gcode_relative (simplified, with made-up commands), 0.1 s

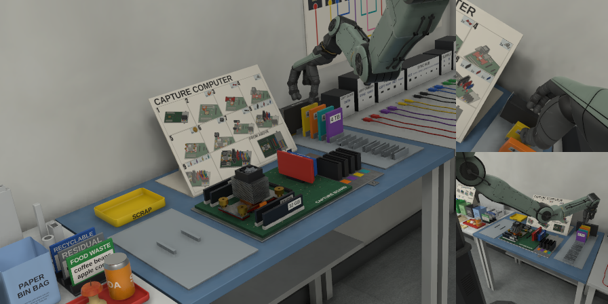R 762 -339 940, 5 13 -99, 100 0 6, 44, tips 19 25 148, 30 87 150, 9 88 150, -13 48 79. Base. Camera -559 1009 1493, 74 -57 -36, -64 -76 -11

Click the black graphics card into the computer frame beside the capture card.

M100 (base) 13.8 0.0 0.0
